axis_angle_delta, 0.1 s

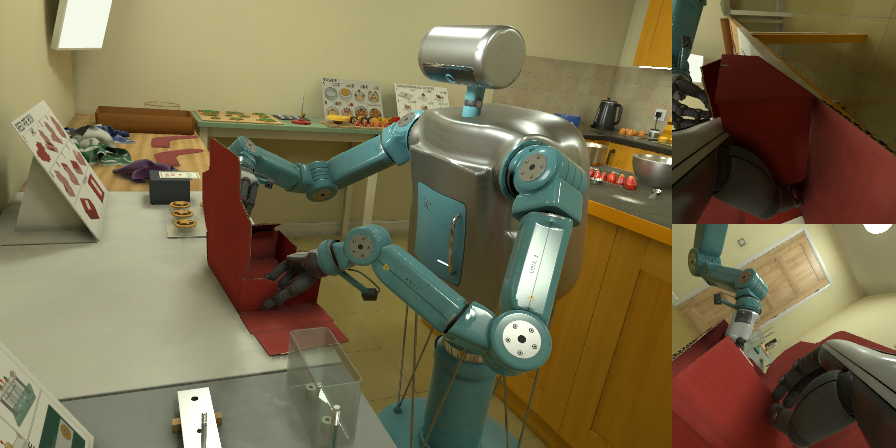R 584 -96 107, 28 54 -80, -4 84 55, 6, tips 16 43 119, 21 64 124, 4 66 123. L 566 101 18, 75 7 -66, -9 100 0, 0, tips 14 -35 125, 21 -47 124, 5 -49 123. Base. Camera 784 923 458, -36 -88 -31, -93 35 10

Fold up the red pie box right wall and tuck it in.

right position: 0.1 -0.4 -0.6; rotation: -0.93 0.03 -0.36 1.2; gripper: 0.0; thumb: 0.1 0.3 -0.1; index: -0.1 -0.7 -0.2; middle: 0.0 0.0 0.0
left position: 0.0 0.1 -1.5; rotation: 0.14 -0.35 -0.93 0.9; thumb: 0.3 -2.3 -0.9; index: 0.0 0.8 -0.4; middle: 0.0 0.1 -0.1
base: 0.0 0.0 0.0
